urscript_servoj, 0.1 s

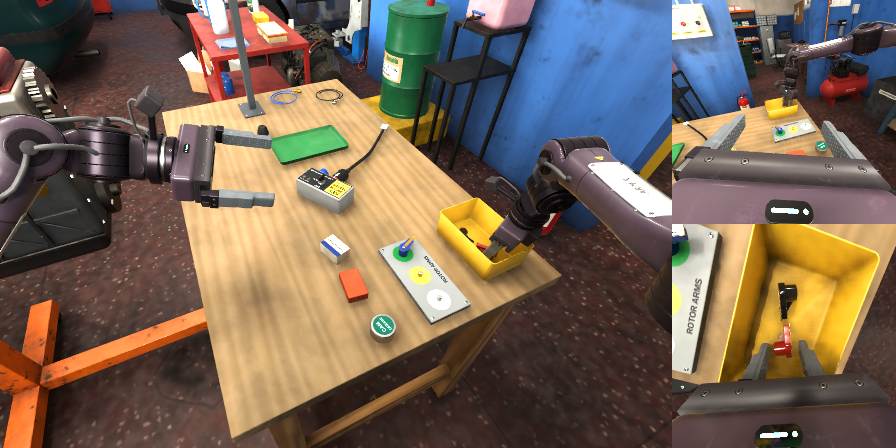R joints 83 17 -98 27 -68 12 -136, 693 -233 36, 16 15 -98, 86 -51 6, 41. L joints 20 58 5 108 -66 28 -134, 517 206 318, 37 -89 -25, -93 -34 -16, 110. Torso joints 686. Camera 136 18 619, 69 14 -71, 20 -98 0
servoj([1.4445, 0.2904, -1.7065, 0.4724, -1.1889, 0.2110, -2.3780]) # right
rq_move(159) # right
servoj([0.3450, 1.0061, 0.0831, 1.8807, -1.1475, 0.4949, -2.3320]) # left
rq_move(0) # left
set_torso([0.686])

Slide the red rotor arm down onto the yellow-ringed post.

servoj([1.4276, 0.2530, -1.7308, 0.4064, -1.1694, 0.2399, -2.3950]) # right
